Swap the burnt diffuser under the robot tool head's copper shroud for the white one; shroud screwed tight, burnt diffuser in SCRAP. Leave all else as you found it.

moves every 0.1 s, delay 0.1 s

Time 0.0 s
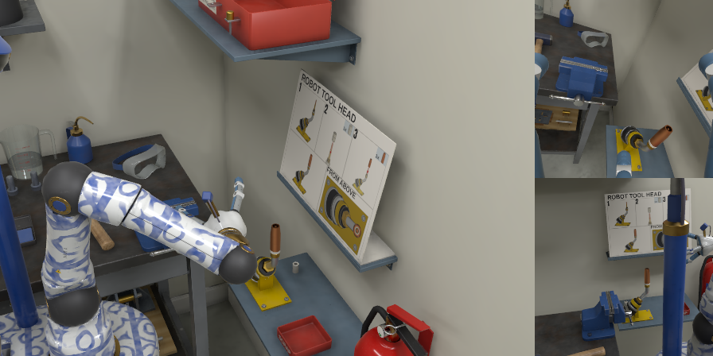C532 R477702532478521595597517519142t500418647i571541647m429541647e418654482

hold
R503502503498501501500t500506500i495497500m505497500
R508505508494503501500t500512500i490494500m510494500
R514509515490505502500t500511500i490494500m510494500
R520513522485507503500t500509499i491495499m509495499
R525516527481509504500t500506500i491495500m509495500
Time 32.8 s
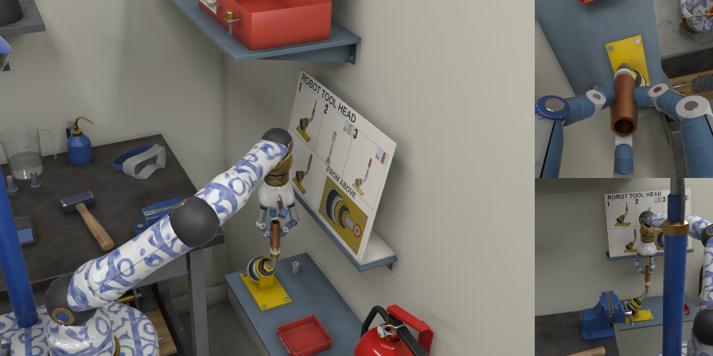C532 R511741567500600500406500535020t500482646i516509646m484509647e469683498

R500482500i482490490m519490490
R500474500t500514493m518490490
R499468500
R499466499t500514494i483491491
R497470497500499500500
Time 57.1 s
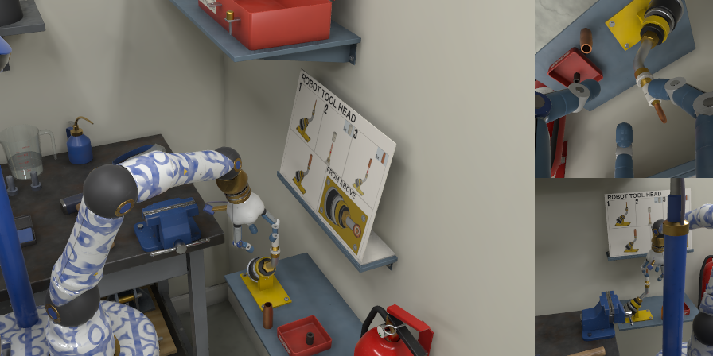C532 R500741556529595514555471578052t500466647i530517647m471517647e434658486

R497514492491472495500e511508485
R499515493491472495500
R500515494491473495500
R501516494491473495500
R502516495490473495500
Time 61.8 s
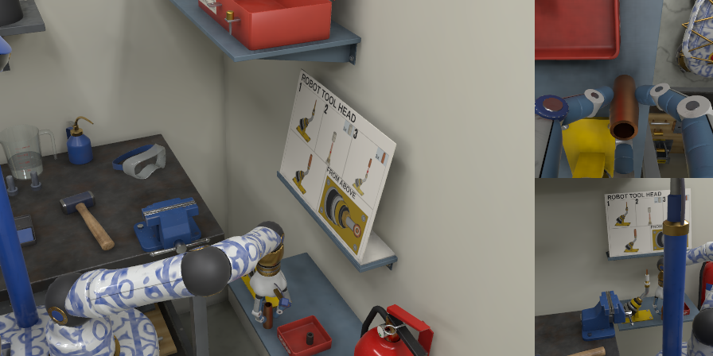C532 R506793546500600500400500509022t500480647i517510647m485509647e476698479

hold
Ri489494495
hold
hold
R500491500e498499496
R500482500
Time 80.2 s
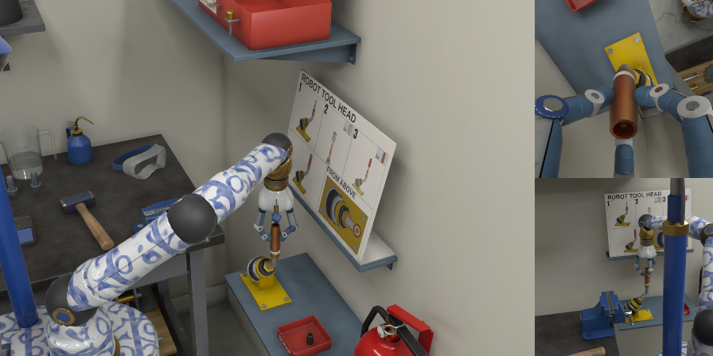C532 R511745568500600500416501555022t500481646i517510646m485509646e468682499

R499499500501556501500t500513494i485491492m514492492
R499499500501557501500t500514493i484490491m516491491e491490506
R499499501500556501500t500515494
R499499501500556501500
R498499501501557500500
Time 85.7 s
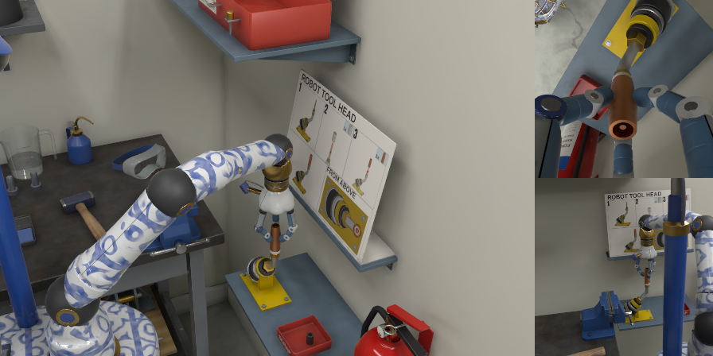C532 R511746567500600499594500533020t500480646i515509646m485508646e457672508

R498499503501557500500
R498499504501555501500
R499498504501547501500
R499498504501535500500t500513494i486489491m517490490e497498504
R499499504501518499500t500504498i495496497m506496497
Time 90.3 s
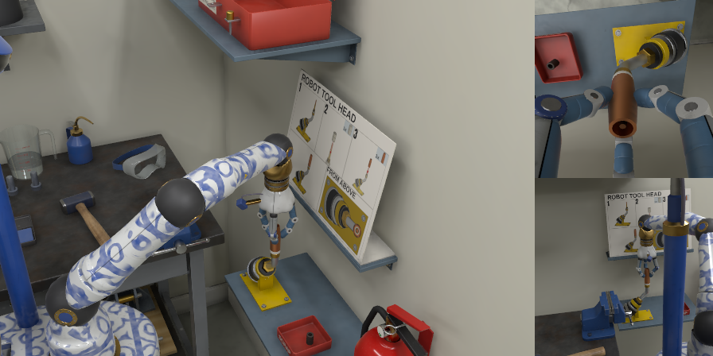C532 R511746568501600500528500596020t500480646i515510646m487508646e461675504

R497498501500523501500
R497498502500523501500i480484486e498498503
R498498502501523500500
R497498502501523500500
R497498502501524500500
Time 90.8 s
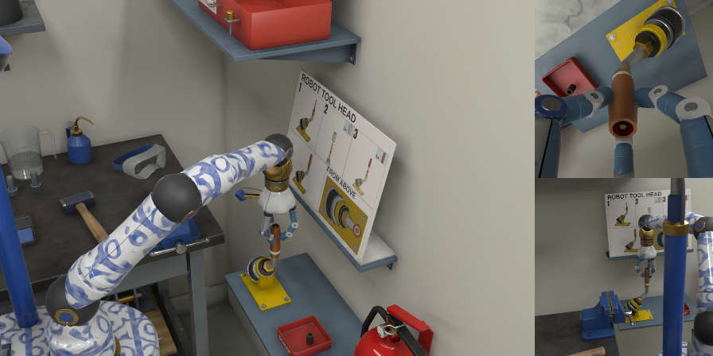C532 R511746567501600500566500575020t500480646i515510646m487508646e459673506

R497498503501524501500
R497498503501523501500
R497498503500523500500
R497498503500523500500m521484485
R497498504501517500500
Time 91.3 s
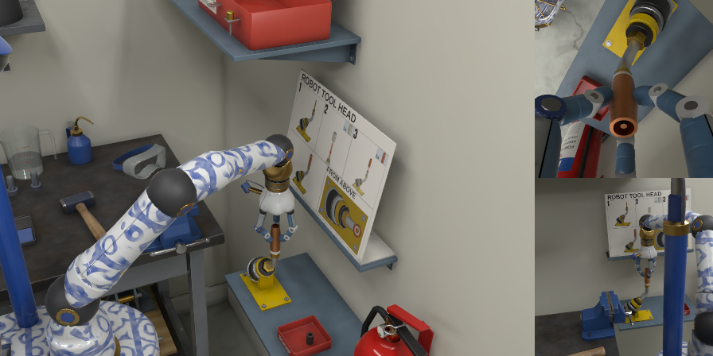C532 R511746567500600499591500541020t500480646i517508646m488511646e457672508

R498498503501511500500i478488486m519481484
R498498503501508500500
R498498504501508500500i476491486m519480484
R498498504500508500500
R498498504500509500500t500519491i476492486m518479484
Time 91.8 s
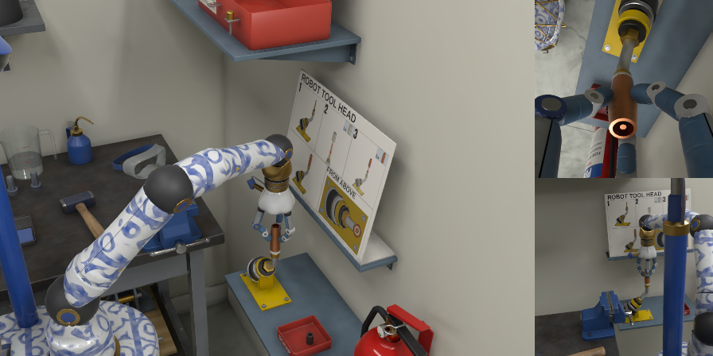C532 R511746567500600500598500521020t500480646i517506646m488511646e456671509

R498498503501514500500e499499500
R498498503501519500500i476494487m518477484
R500500501500495500500
Ri475495487m517476484
hold
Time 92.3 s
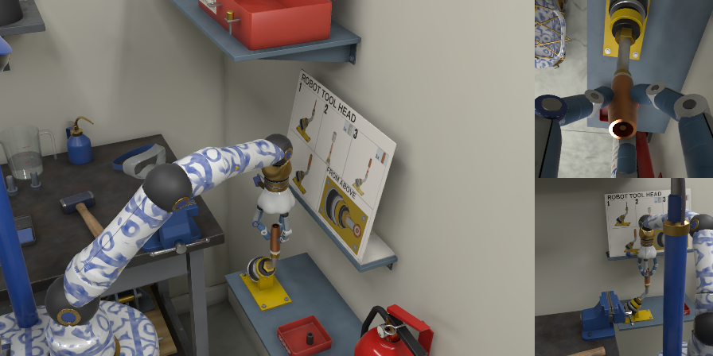C532 R511746567500600499599500513020t500480646i516507646m487510646e456671509

hold
hold
R499499500500505500500
R499499500500511500500
R499500500500513500500i476495487m519477483
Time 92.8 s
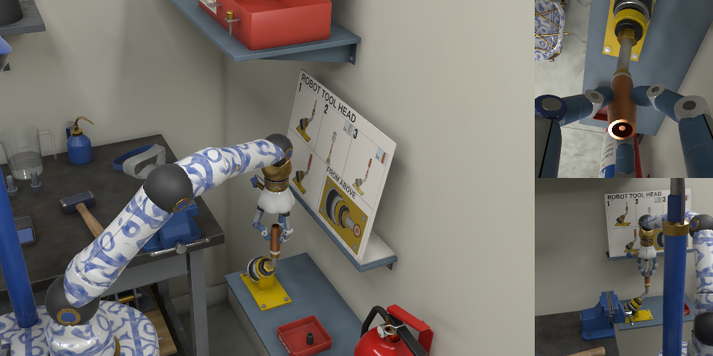C532 R511746567500600499599500510020t500480646i516507646m486510646e456671509

R499499500500511500500
R499499500500507500500
Ri476497488m518476483
hold
hold
R500500501500498500500t500510496i488497495m511489493
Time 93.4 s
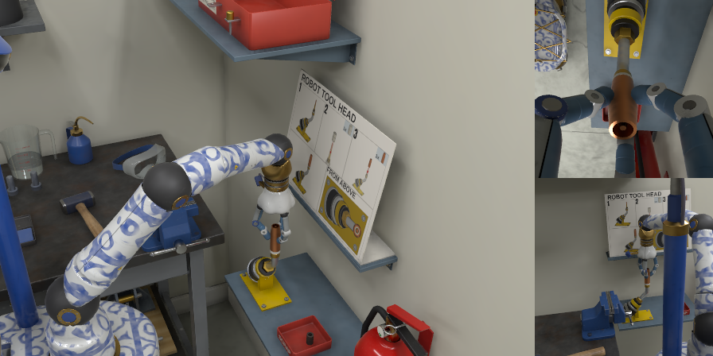C532 R511746567500600499600500498020t500481646i516507646m486510646e455670510

R500499501500495500500t500499500i499500500m501500500
R500498501500493500500i501500500m499500500
R500497500500493500500t500499500i501501500m499500500
R500491500500495500500t500499499i501501499m499500499
R500483500t500498499i502501499m499501499
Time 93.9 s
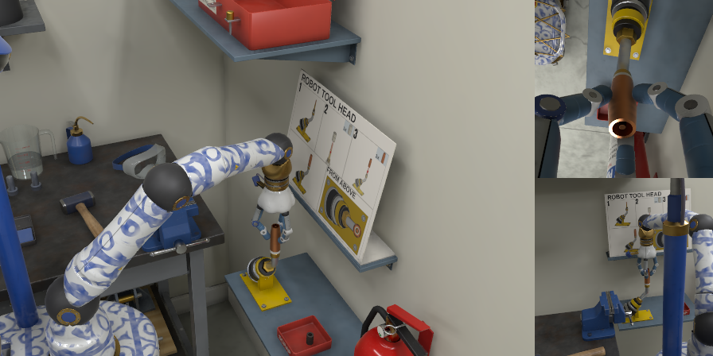C532 R511745567500600499600500507025t500479647i518508647m484512647e456671510

R499476500t500491500i507505500m490504500
R499471499501500499500t500496500i503503500m495502500
R495469496504498493500t500493500i506506500m492503500
R488470492508496487500t500491500i508507500m491504500
R474472485511495482500t500485500i513509500m486507500
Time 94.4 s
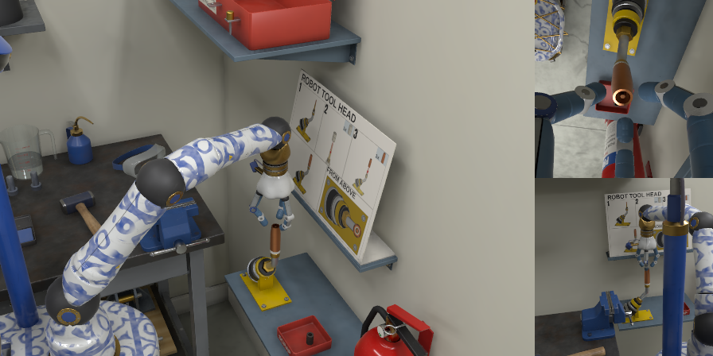C532 R510733567504600501599496510037t500472646i523512646m478514646e451666508

R465477480512494480500i512507500m488506500
R463483478510494481500t500493500i508505500m492504500
R468487481508495483500
R478490486507496487500
R485492490505497491500
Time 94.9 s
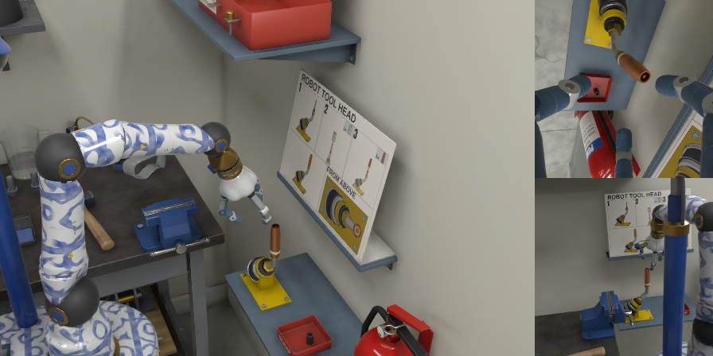C532 R495722558535591522591461516069t500457646i537521646m464521647e404651505

R493496494
R497498498
hold
R500500500500500500500
hold
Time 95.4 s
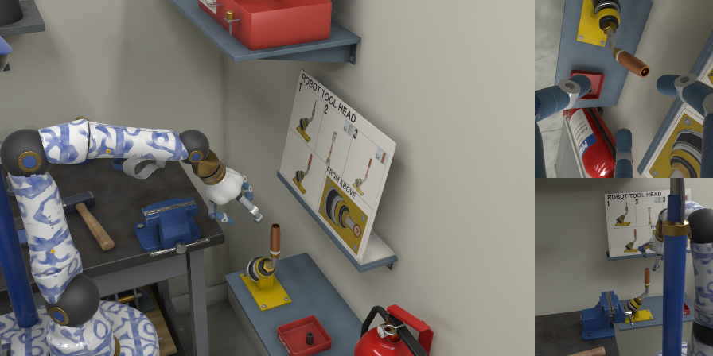C532 R492720556542587527587453516069t500457646i537521646m463521647e391652508

hold
hold
hold
hold
hold
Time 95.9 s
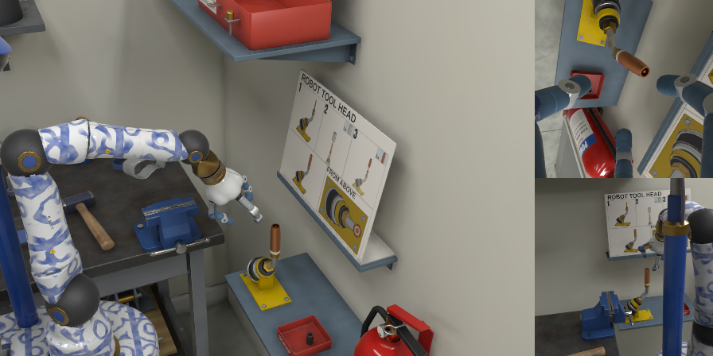C532 R491720556542587527587453516069t500457646i537521646m463521647e391652508

hold
hold
hold
hold
hold
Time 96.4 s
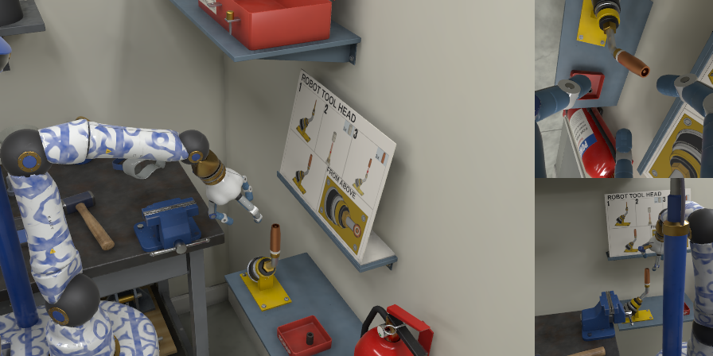C532 R492720556542587527587453516069t500457646i537521646m463521647e391652508

done
